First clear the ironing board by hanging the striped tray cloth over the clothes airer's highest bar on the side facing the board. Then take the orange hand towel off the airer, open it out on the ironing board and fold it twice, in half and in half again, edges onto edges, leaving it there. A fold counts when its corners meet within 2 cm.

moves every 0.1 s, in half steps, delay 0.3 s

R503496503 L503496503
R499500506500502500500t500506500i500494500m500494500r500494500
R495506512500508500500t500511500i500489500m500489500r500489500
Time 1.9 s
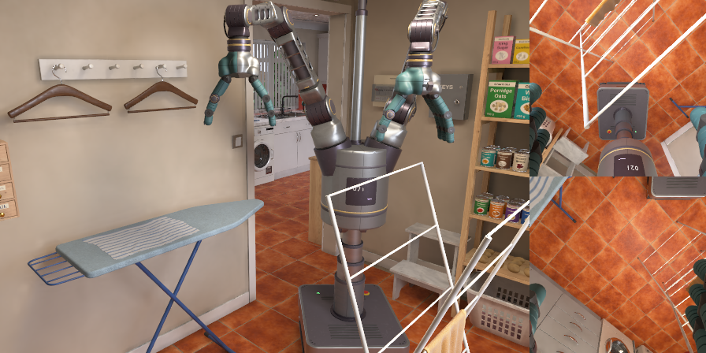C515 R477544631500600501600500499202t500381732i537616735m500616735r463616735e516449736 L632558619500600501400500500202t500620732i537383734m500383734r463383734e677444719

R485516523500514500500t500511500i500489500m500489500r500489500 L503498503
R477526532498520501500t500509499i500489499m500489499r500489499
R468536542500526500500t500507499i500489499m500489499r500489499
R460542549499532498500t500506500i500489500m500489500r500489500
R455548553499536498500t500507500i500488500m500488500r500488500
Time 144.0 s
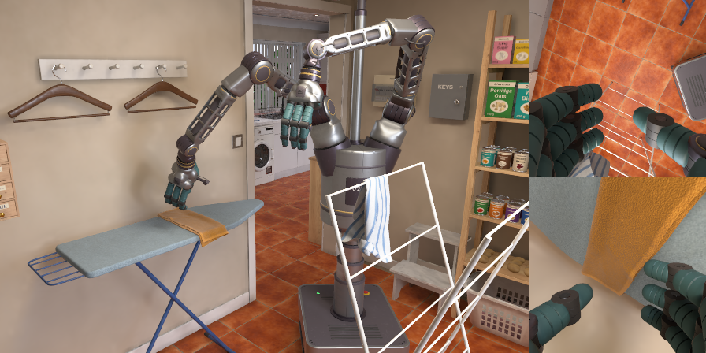C515 R401651738479580556465547419070t500450732i537548735m500548734r463548735e497499693 L536566643484598485536520591042t500537732i537466734m500466735r463466735e657463692

R559508459523484499500 L595446468505488493500
R561512460524482498500 L596450472505488493500
R562516459526482497500 L601454474505488493500e539494509
R565520457527482498500 L605460476505486493500e540496511
R564524455529480497500 L606466478505486493500e541494513
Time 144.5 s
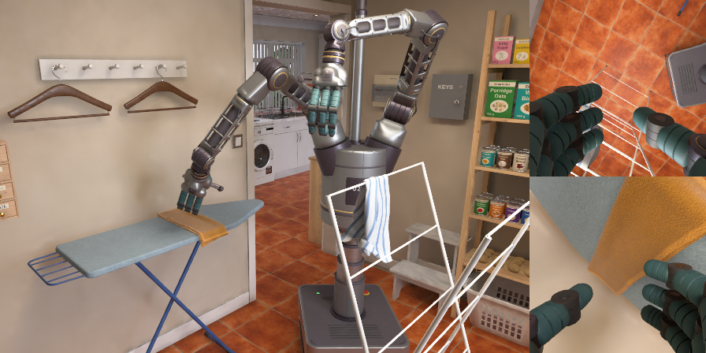C515 R415652728472569566476562425070t500449732i537548735m500548734r463548735e513507677 L560552634489599487527515595042t500537732i537466734m500466735r463466735e671458696

R567530455530478499500 L606470480505486496500e542492517
R568532457530478499500 L608472483505488496500e542492520
R571536457529476497500 L609474485503488495500e541494521
R568536457530476496500 L611476484503486495500e539494519
R563540461530478499500 L609478485505486496500e538494518
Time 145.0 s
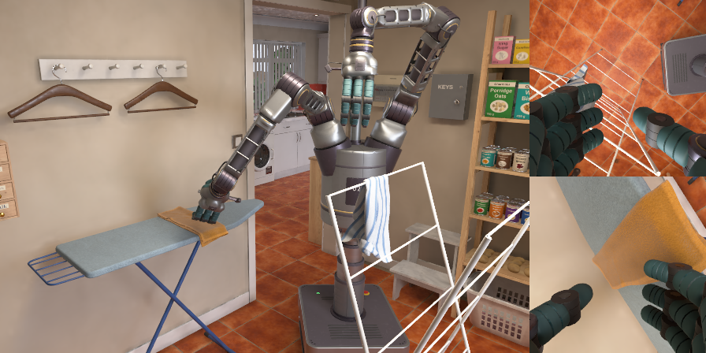C515 R431659716460552575490579440070t500449732i537548735m500548734r463548735e534525662 L587544628493599490515511598042t500537732i537466734m500466735r463466735e686455704

R560548463530478499500 L611480487505486496500e537496519
R553556470529478497500 L611482487505486496500
R542568476526478497500 L612486491505486496500
R531578485524480498500 L611488494505488496500
R522586492524480498500 L607490497503490495500
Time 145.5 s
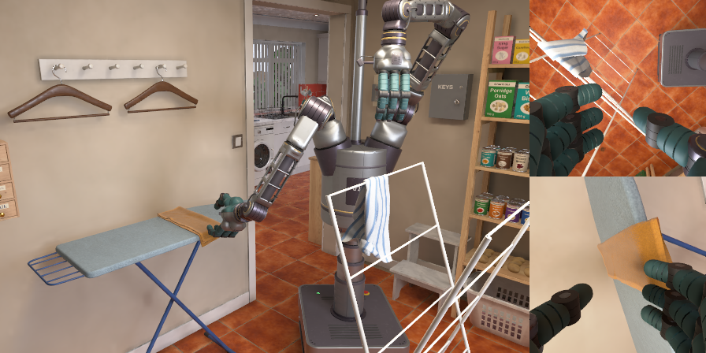C515 R447669705445532577502593463070t500449732i537548735m500548734r463548735e553549655 L615539624496600492504508600042t500537732i537466734m500466735r463466735e698452712

R513584497519482498500 L592492499503490495500
R506574501513486497500 L575496500505492496500
R500554503509490498500 L555496501503494497500e515508496
R498538504506492498500 L538496502
R500518503 L520496502500498497500
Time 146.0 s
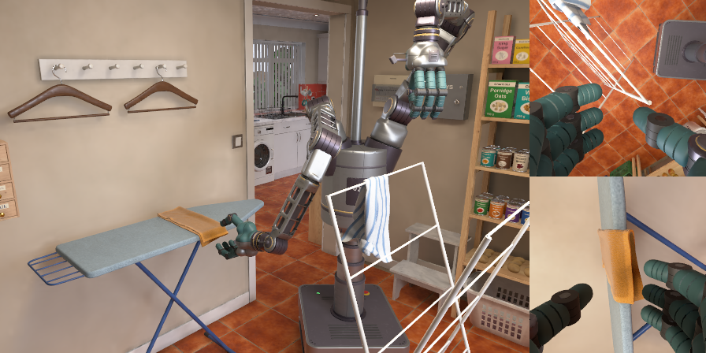C515 R453688701434517573508598484070t500449732i537548735m500548734r463548735e559574657 L640537622498600495495505600042t500537732i537466734m500466735r463466735e704449720

hold
L500498503
hold
hold
hold
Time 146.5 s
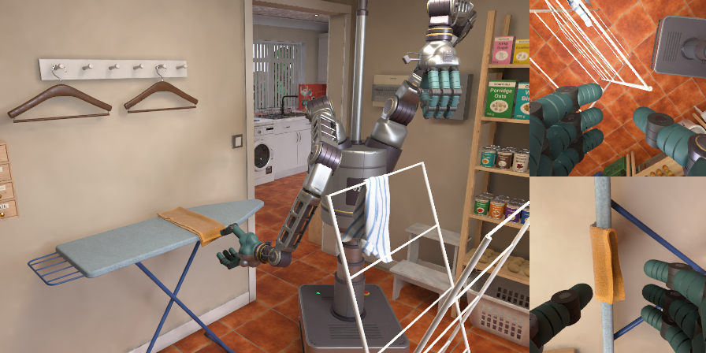C515 R453697701430513570509599491070t500449732i537548735m500548734r463548735e560585659 L648537622499600496491504600042t500537732i537466734m500466735r463466735e707450722

L501498504
R498496501
L498498504
hold
hold
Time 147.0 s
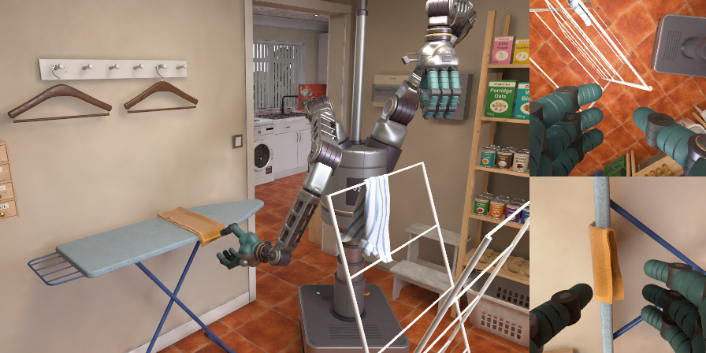C515 R453697701430514570510599490070t500449732i537548735m500548734r463548735e560585659 L648537622500600496492504600042t500537732i537466734m500466735r463466735e707450722

hold
R493496511
R484496521
R471496534
R465496539e488510505
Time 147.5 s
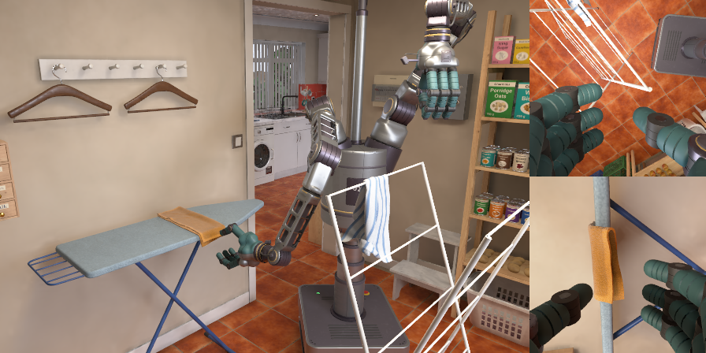C515 R452697701430514570510599490070t500449732i537548735m500548734r463548735e559585659 L647537622500600496492504600042t500537732i537466734m500466735r463466735e707450721

R462496545
R463496543
R465494539
R470492533
R476490528
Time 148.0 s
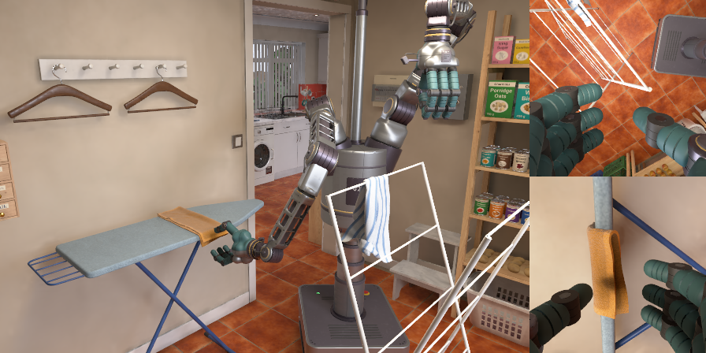C515 R443697711431514571509599490070t500449732i537548735m500548734r463548735e555586660 L648537622500600496492504600042t500537732i537466734m500466735r463466735e707450721

R481488524
R484488518
R486488517
R492492512
hold
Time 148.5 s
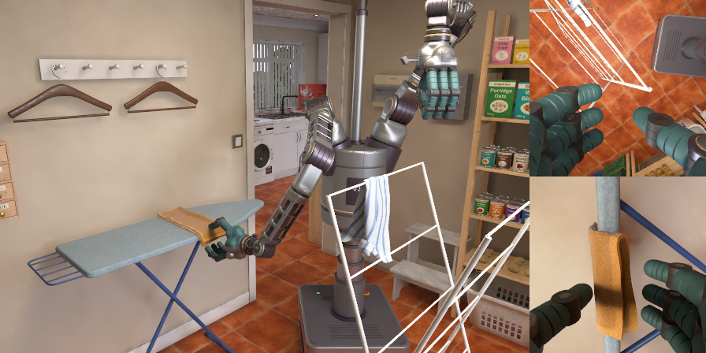C515 R436695718430514570510599490070t500449732i537548735m500548734r463548735e552586661 L647537622500600496492504600042t500537732i537466734m500466735r463466735e707450721

hold
hold
R503496503
hold
R501494502t500505500i500495500m500495500r500495500
R501492502
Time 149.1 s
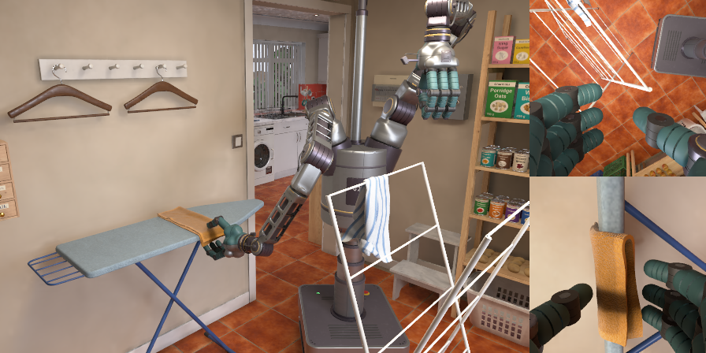C515 R435695719430514570510599490070t500449732i537548735m500548734r463548735e552586661 L647537622500600496492504600042t500537732i537466734m500466735r463466735e707450721

R501490502t500505500i500495500m500495500r500495500
R501490502t500505500i500495500m500495500r500495500
R501490502t500505500i500495500m500495500r500495500
R503490500t500505500i500495500m500495500r500495500
R503490500t500505500i500495500m500495500r500495500
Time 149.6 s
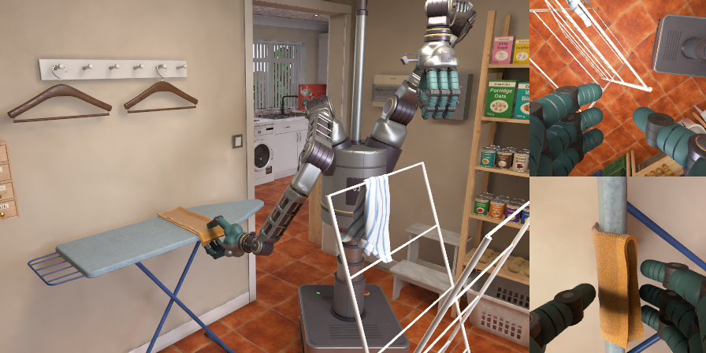C515 R435694719430514570510599490058t500455732i537542735m500542734r463542735e552585660 L647537622500600496492504600042t500537732i537466734m500466735r463466735e707450721

R504490499t500505500i500495500m500495500r500495500
R506492498t500505500i500495500m500495500r500495500
R507492496t500505500i500495500m500495500r500495500
R509492495t500505500i500495500m500496500r500495500
R509492495t500505500i500495500m500496500r500495500
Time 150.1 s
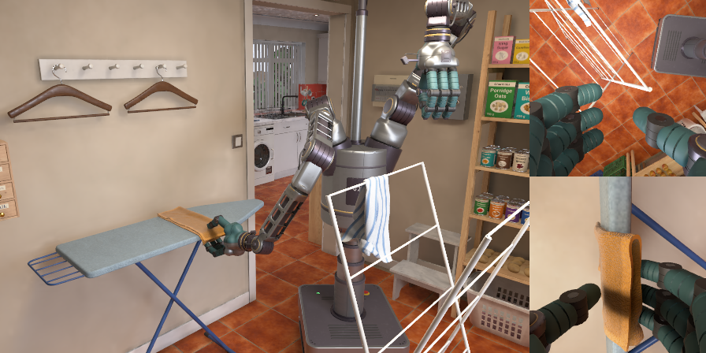C515 R435692718430514570510599490043t500463732i537534735m500534734r463534734e553583660 L647537622500600496492504600042t500537732i537466734m500466735r463466735e707450721

R509492495t500504500i500495500m500496500r500495500
R506492498t500504500i500495500m500496500r500495500
R505492496t500504500i500495500m500496500r500495500
R505492496t500504500i500495500m500496500r500495500
R506492498t500504500i500495500m500496500r500495500
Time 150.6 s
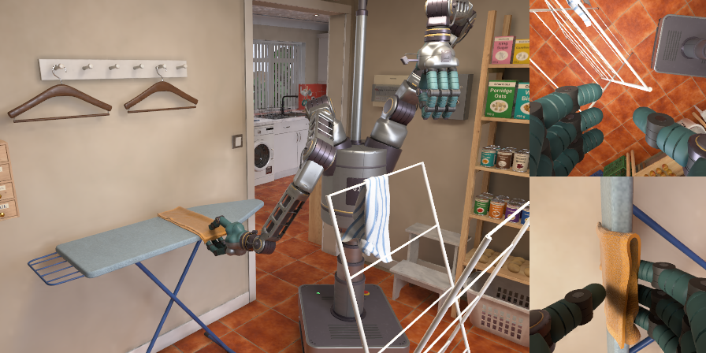C515 R437691717430514570510599490030t500469732i537526735m500527734r463526735e554582659 L647537622500600496492504600042t500537732i537466734m500466735r463466735e707450721

R503492500t500504500i500495500m500496500r500495500
R503490500t500504500i500495500m500496500r500495500
R503490500t500504500i500495500m500496500r500495500
R503492500t500504500i500495500m500496500r500495500
R501492502t500504500i500495500m500496500r500495500
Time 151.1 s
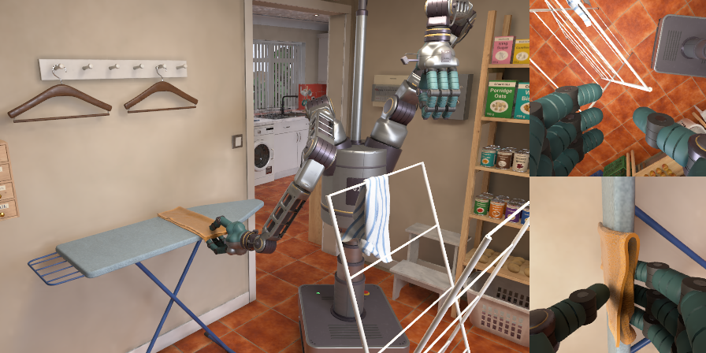C515 R438690716430514570510599490019t500474732i537520735m500522734r463519735e554581659 L647537622500600496492504600042t500537732i537466734m500466735r463466735e707450721

R501492502t500504500i500495500m500495500r500495500
R503492503t500504500i500494500m500495500r500495500
R503492503t500504500i500494500m500495500r500495500
R503494500t500504500i500494500m500495500r500495500
Rt500505500m500495500r500495500
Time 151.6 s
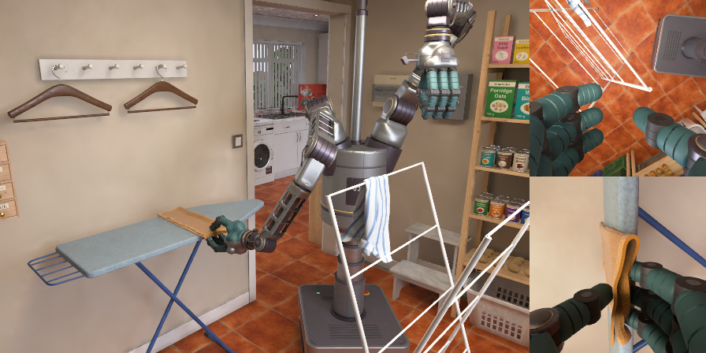C515 R438689716430514570510599490007t500480732i537512735m500516734r463512735e555580659 L647537622500600496492504600042t500537732i537466734m500466735r463466735e707450721

Rt500506500m500494500
Rt500505498i500497499m500496498r500498499
Rt500513494i500494497m500491496r500494497
Rt500520491i500491496m500487495r500491496
Rt500522490i500491496m500485494r500491496
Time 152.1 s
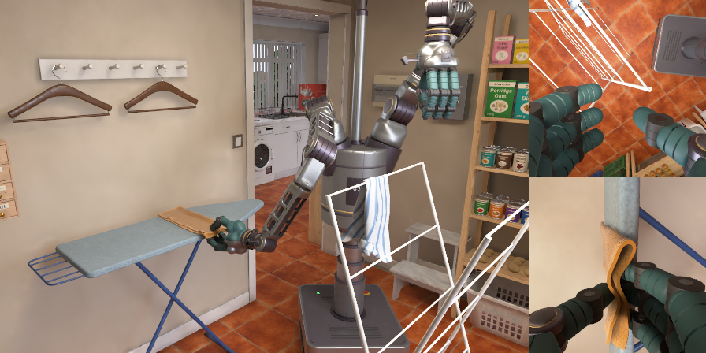C515 R438688716430514570510599490003t500482733i537506735m500513736r463506735e555580658 L647537622500600496492504600042t500537732i537466734m500466735r463466735e707450721

hold
Rm500484494
Rt500519491
hold
R506494498
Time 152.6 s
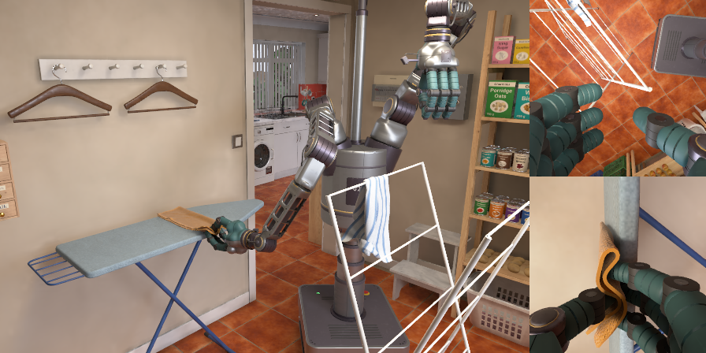C515 R438688716430514570510599490001t500486732i537496731m500515736r463496730e555580658 L647537622500600496492504600042t500537732i537466734m500466735r463466735e707450721

R514492491499500498500
R522490482
R527488476497500497500
R530488473497500497500
R531488472496500498500
R532488473496502498500
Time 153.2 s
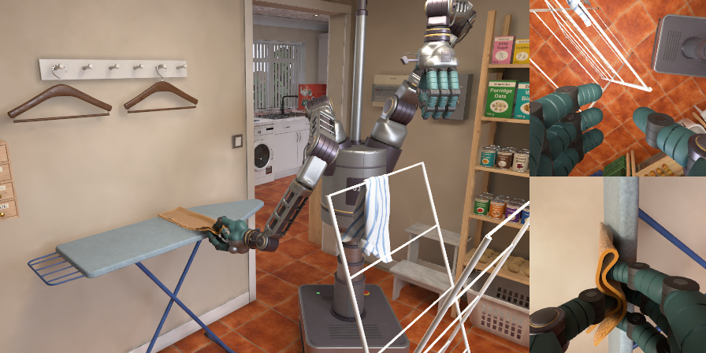C515 R441688713430515570511599489001t500486732i537496731m500515736r463496730e556578658 L647537622500600496492504600042t500537732i537466734m500466735r463466735e707450721

R531488472497502497500
R528488474497502497500
R523490481
R514492489
R506496495500500500500
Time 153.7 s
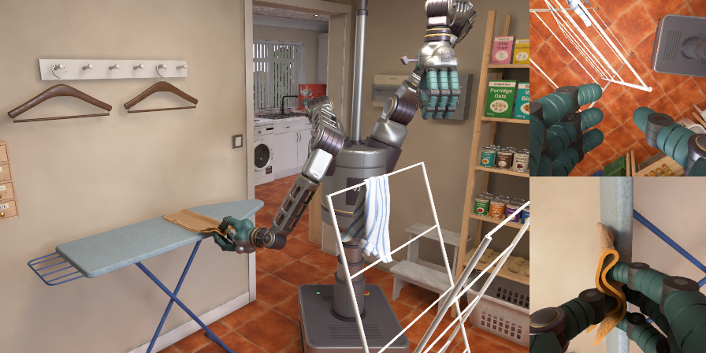C515 R450685704431520570514598486001t500486732i537496731m500515736r463496730e561569656 L647537622500600496492504600042t500537732i537466734m500466735r463466735e707450721

hold
hold
hold
R498488504497500497500
R495478507492500494500
R490464510488500489500 L503496503
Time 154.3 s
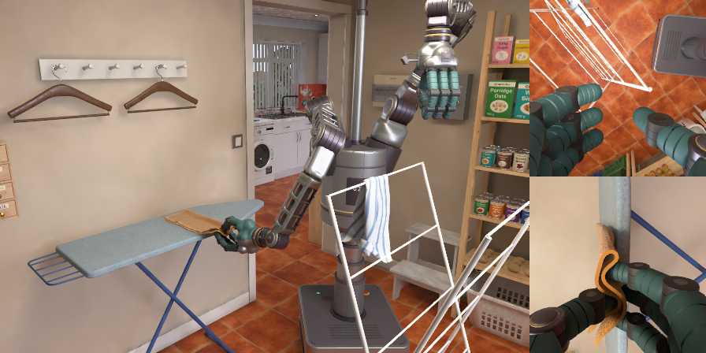C515 R451685703431521570514598485001t500486732i537496731m500516736r463496730e562568655 L648537622500600496492504600042t500537732i537466734m500466735r463466735e707450721

R488454517484500484500
R484444521481500480500
R481440521478502479500
R481438521477502478500
R479438522478502477500
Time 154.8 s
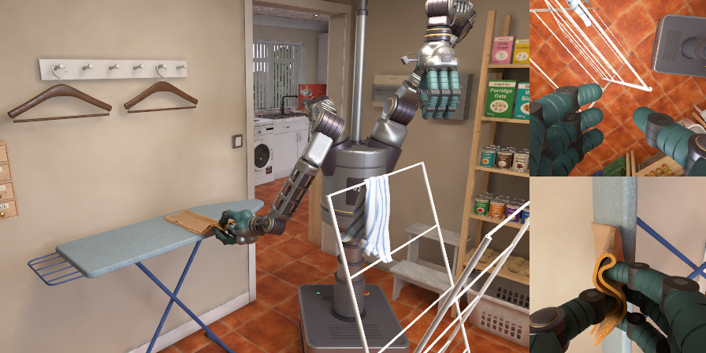C515 R448677705434536566526593475001t500486732i537496730m500516736r463496730e560548654 L648537622500600496492504600042t500537732i537466734m500466735r463466735e707450721

R479438525479502478500
R474440529479502478500
R471446531479502478500
R468450534478502479500
R465456536478500479500e417400576
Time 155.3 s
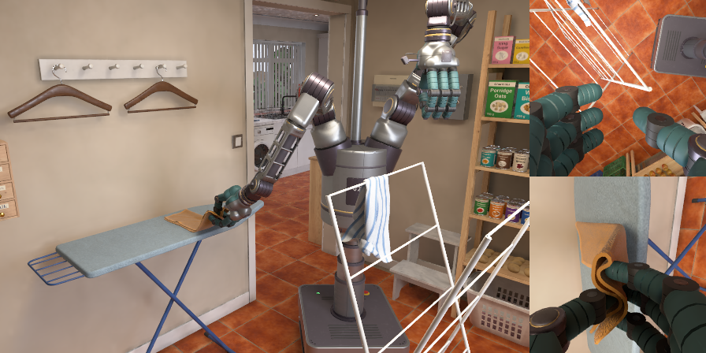C515 R443663711444561556544579457001t500487731i537496730m500517737r463496730e546512663 L648537622500600496492504600042t500537732i537466734m500466735r463466735e707450721

R463460541479500478500e412408585
R462464542481500480500
R463466543481500480500
R463472541482500481500t500516492
R465476539483500483500
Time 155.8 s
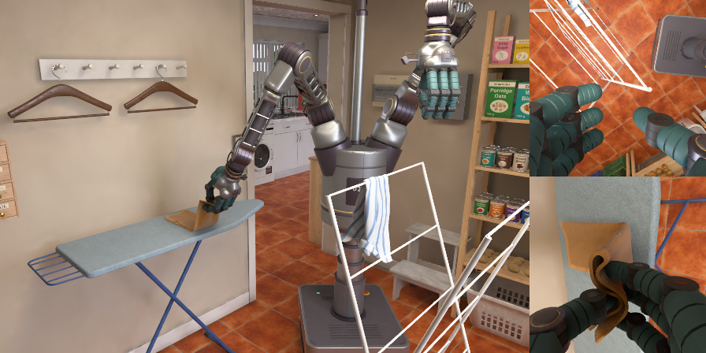C515 R435654719458581541558559444001t500488731i537495730m500517737r463496730e524485684 L647537622500600496492504600042t500537732i537466734m500466735r463466735e707450721

R468480537484500484500
R470480533483500486500
R474482529484500487500
R476482530486500486500
R477484529487500487500
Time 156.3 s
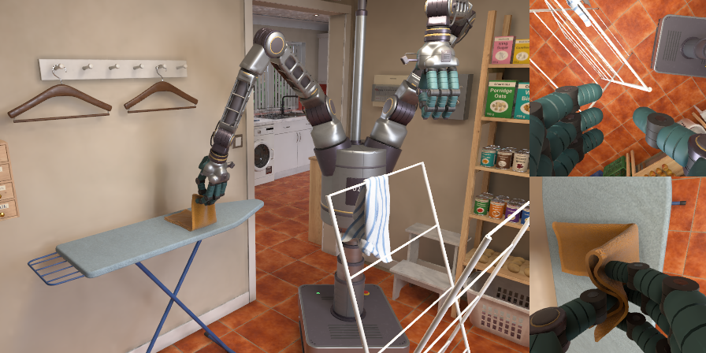C515 R427650728470590530565543437001t500488731i537495730m500518737r463496730e505472709 L647537622500600496492504600042t500537732i537466734m500466735r463466735e707450721

R474486529487500487500
R477488529487500487500
R474488529485500489500
R476492530485498489500
R471496534486498486500e464514560
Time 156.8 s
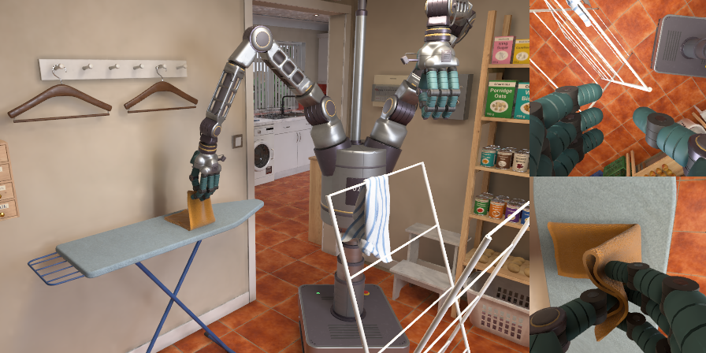C515 R419646735482596519570526433001t500488731i537495730m500518737r463496730e491467738 L647537622500600496492504600042t500537732i537466734m500466735r463466735e707450721

R469502538486498486500e462522555
R465506539484500487500e458528556
R463512543484500487500
R462516545484498487500
R460528549486498486500
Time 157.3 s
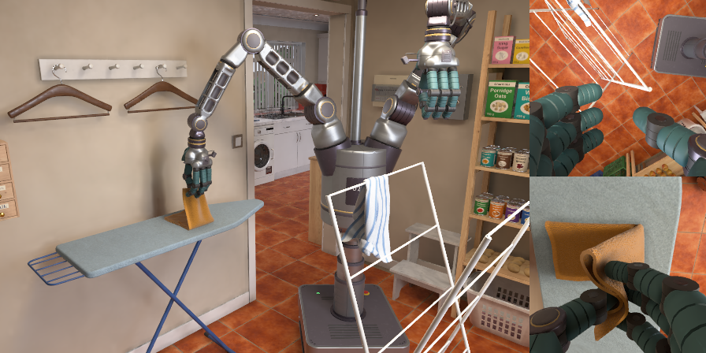C515 R411647743493599508573510432001t500489730i537495730m500518737r463496730e482470754 L647537622499600496492504600042t500537732i537466734m500466735r463466735e707450721

R455534550486498486500
R455542550486498486500
R457546548487498490500
R465546542489498493500
R471542534491500495500
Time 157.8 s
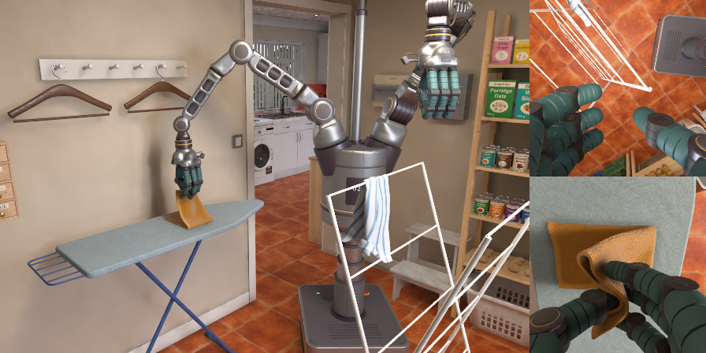C515 R400654754507600496574492434001t500489730i537495730m500518737r463495730e469484768 L647537622499600496492504600042t500537732i537466734m500466735r463466735e707450721

R479538528492500496500
R482536522496500498500
R484536521497500500500
R484534521497498500500
R485536523496498498500
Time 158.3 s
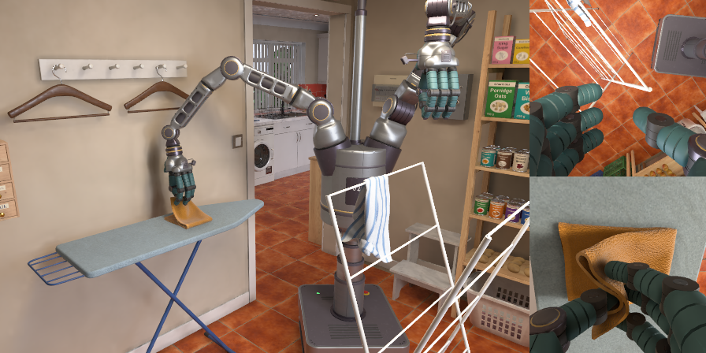C515 R392665762514598488574481435001t500489730i537495730m500518737r463495730e460501777 L647537622500600496492504600042t500537732i537466734m500466735r463466735e707450721

R487536519
R489534515497500500500
R492528512
R495516509
hold
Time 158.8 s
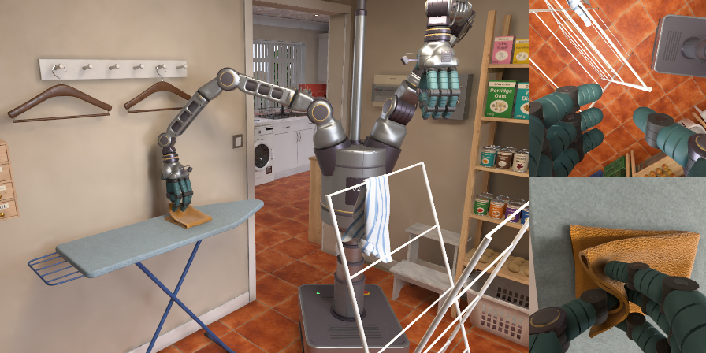C515 R388675766518597486574477437001t500489730i537495730m500518737r463495730e455514781 L647537622500600496492504600042t500537732i537466734m500466735r463466735e707450721

hold
hold
hold
R501498504
R498498507t500508496i500507502m500487494r500506502
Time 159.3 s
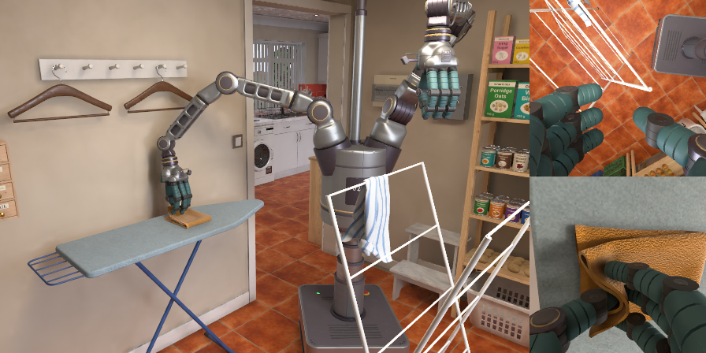C515 R387677767517597485574478437001t500489730i537495730m500518737r463495730e454516782 L648537622500600496492504600042t500537732i537466734m500466735r463466735e707450721

R496498508501500502500t500491499i500523503m500501496r500518503
R496496508t500477502i500532504m500513497r500525503
R497496505501500502500t500474503i500523502m500515498r500530503
R498498507501500502500t500480502i500518501m500514500r500519501
R497498505t500492500m500506500r500513501
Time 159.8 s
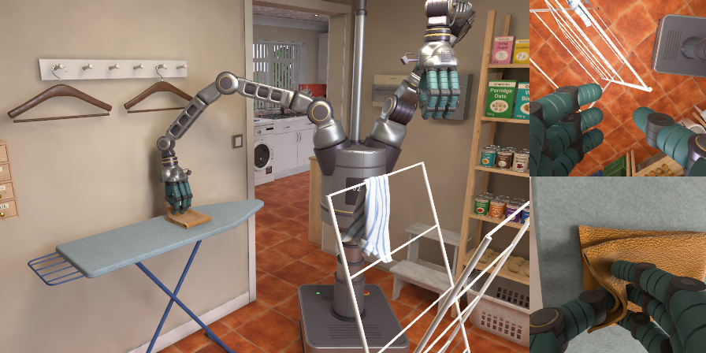C515 R386678768516598486574478437006t500485729i537509733m500519735r463507732e454516782 L647537622500600496492504600042t500537732i537466734m500466735r463466735e707450721

R496498508501500502500t500498500
R496496508
R498498507503500503500i500501500
R495498509
R492498512504500505500
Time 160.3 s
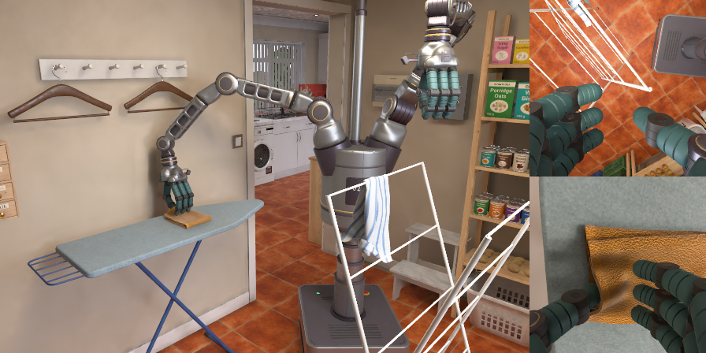C515 R385678770516598487575480436043t500463732i537533734m500534734r463533734e454517782 L647537622500600496492504600042t500537732i537466734m500466735r463466735e707450721

R485496520506500508500
R484496521506500511500
R481496524506500511500
R482494522508500509500
R485488520508500509500
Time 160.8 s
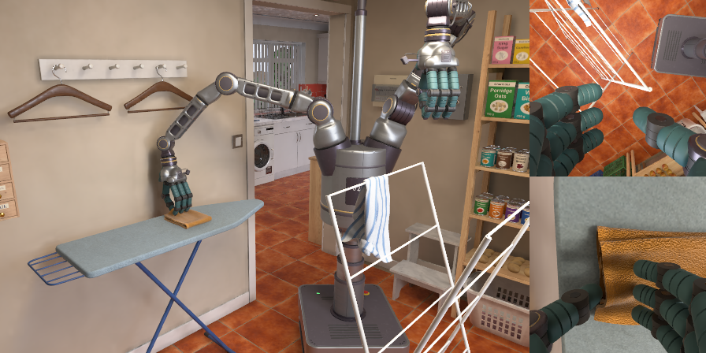C515 R382679772511599491575485436042t500463732i537534734m500534734r463533734e454517781 L647537622500600496492504600042t500537732i537466734m500466735r463466735e707450721

R487478516508500509500
R496456511508500509500
R501436502509502511500
R509420495510502510500
R517416489510502510500
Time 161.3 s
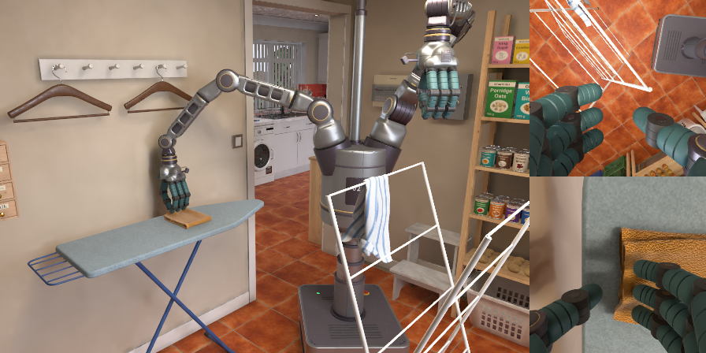C515 R377676778503600496576495435042t500463732i537534734m500534734r463533734e455513780 L647537622500600496492504600042t500537732i537466734m500466735r463466735e707450721

R531416477510502510500
R546422465512502508500
R565430449512504508500
R575438441513504510500
R582442435513504510500e563428441
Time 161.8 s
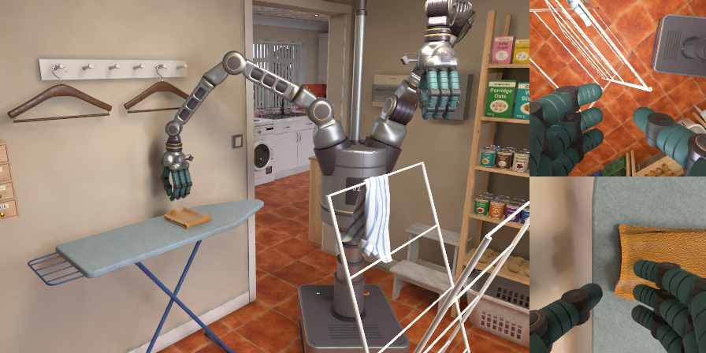C515 R382655773491599506574511434042t500463732i537534734m500534734r463533734e467487769 L647537622500600496491504600042t500537732i537466734m500466735r463466735e707450721

R583442434515504509500e561436458
R582444435514504507500e559444467
R580444434514504507500e555450475
R580444437514504507500e551456484
R577446436512504508500e548460483
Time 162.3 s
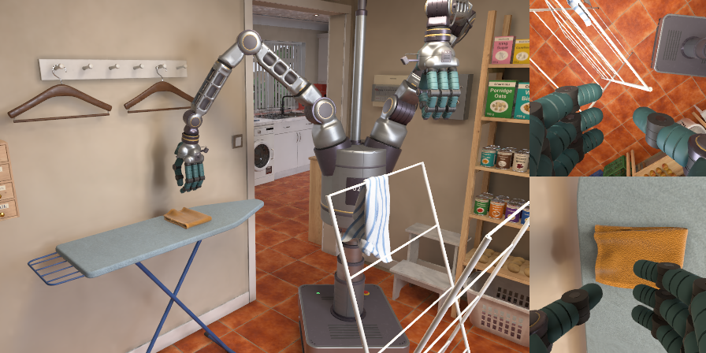C515 R402640757480597517570526433042t500463732i537534734m500534734r463533734e485466757 L648537622500600496492504600042t500537732i537466734m500466735r463466735e707450721

R569452446511504507500e542470481
R557460456509502505500e532480482
R541472468508502504500e518490488
R528480480507502502500
R515488493
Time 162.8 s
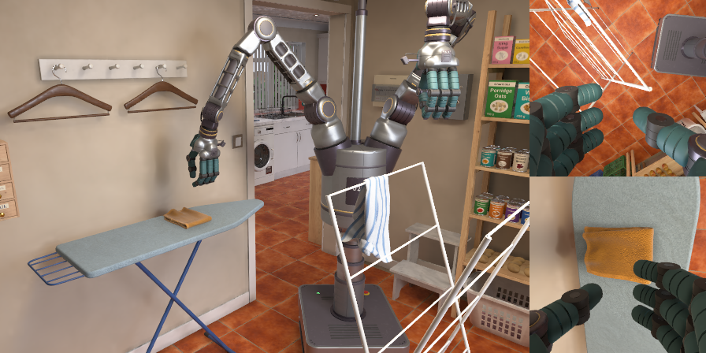C515 R418628743472593525565537434042t500463732i537534734m500534734r463533734e497456754 L648537622500600496492504600042t500537732i537466734m500466735r463466735e707450721

R506494498
hold
hold
hold
hold
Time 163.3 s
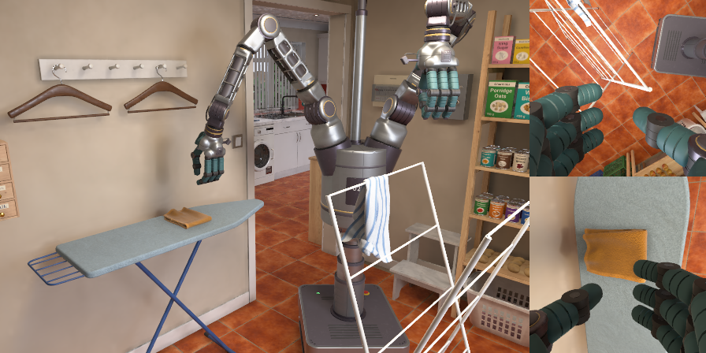C515 R423625739471591529564541435042t500463732i537534734m500534734r463533734e501454752 L647537622500600496492504600042t500537732i537466734m500466735r463466735e707450721

hold
R504496505
hold
hold
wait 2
Re501502486
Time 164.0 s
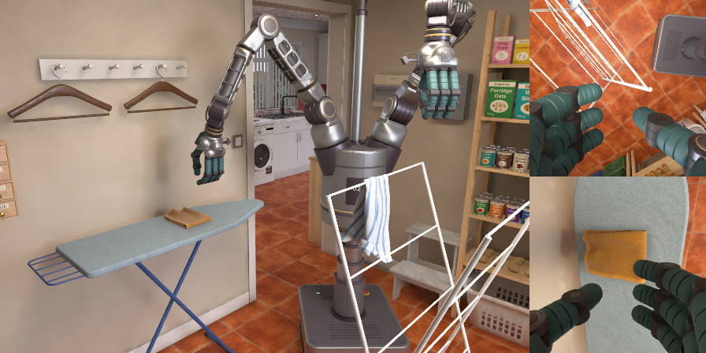C515 R423625739471591529564541435042t500463732i537534734m500534734r463533734e501454753 L647537622500600496492504600042t500537732i537466734m500466735r463466735e707450721

hold
Re507502476
hold
R503496500e507502476
Re508502475
Re507502474
